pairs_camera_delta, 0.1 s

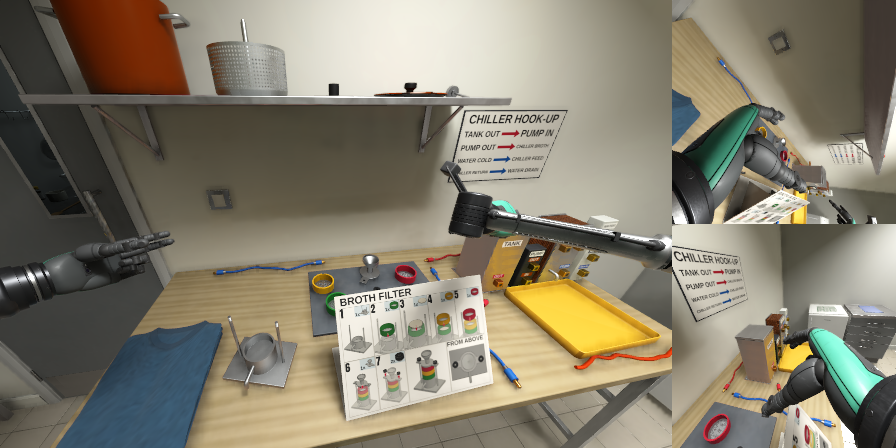R 347 -1 549, 16 30 94, 96 -29 -7, 96, tips 15 -12 123, 24 105 124, 6 106 125, -10 40 66, -21 39 60. L -350 33 431, 90 -29 34, 36 2 -93, 96, tips 15 12 123, 24 -105 124, 6 -106 125, -10 -40 66, -21 -39 60. Base. Camera 683, 0 -89 -46

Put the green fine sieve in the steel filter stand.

R: position x=+0 y=+0 z=+1 thumb thumb_x=+0 thumb_y=+0 thumb_z=+0 index index_x=-1 index_y=+0 index_z=+0 middle middle_x=+0 middle_y=+0 middle_z=+0 ring ring_x=+0 ring_y=+0 ring_z=+0 little little_x=+0 little_y=+0 little_z=+0 | L: position x=+0 y=+0 z=+1 rotation rx=-0.1 ry=+0.0 rz=+0.0 thumb thumb_x=+0 thumb_y=+0 thumb_z=+0 index index_x=-1 index_y=+0 index_z=+0 middle middle_x=+0 middle_y=+0 middle_z=+0 ring ring_x=+0 ring_y=+0 ring_z=+0 little little_x=+0 little_y=+0 little_z=+0 | base forward=+3 left=-32 turn_left=+6.5
